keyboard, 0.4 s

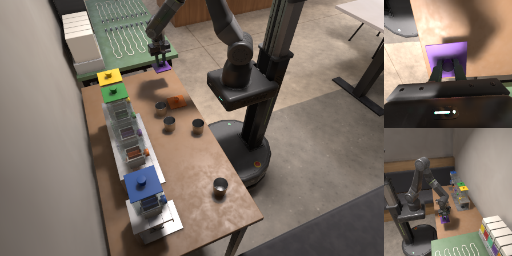R -182 778 1136, -2 100 -1, -91 -2 -41, 24. Base. Camera 912, -1 76 65, 100 1 0

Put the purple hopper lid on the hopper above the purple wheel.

> a11 r67 s71 e1 x11
